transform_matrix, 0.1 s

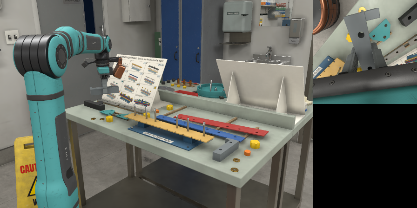R 591 205 145, 0 0 -100, 71 70 0, 30. Base. Camera -461 -635 477, 85 44 -30, 46 -89 -3
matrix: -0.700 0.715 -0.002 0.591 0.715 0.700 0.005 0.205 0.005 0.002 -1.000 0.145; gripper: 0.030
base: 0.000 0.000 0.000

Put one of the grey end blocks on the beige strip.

matrix: -0.890 0.456 0.002 0.575 0.456 0.890 -0.002 0.126 -0.003 -0.001 -1.000 0.145; gripper: 0.000
